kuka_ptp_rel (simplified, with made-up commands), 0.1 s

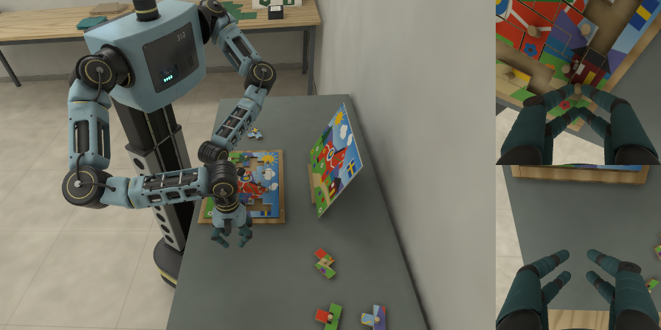R joints 36 45 -47 99 55 -94 5, 464 -249 129, 0 0 -100, 84 55 0, 24, tips 18 -20 131, 19 20 131, -19 19 131, -19 -19 131. L joints 58 -7 -104 77 -120 75 62, 315 -115 43, 0 1 -100, 87 -50 0, 6, tips 19 10 131, 19 -12 131, -19 -5 128, -19 7 129. Torso joints 816. Base. Camera 832 -630 855, -46 59 -67, 83 55 -8

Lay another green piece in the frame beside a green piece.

R: GRIP(24.0)
L: PTP_REL {A1 0.03, A2 -0.02, A3 -0.03, A4 -0.01, A5 0.04, A6 -0.02, A7 -0.24}
L: GRIP(0.0)
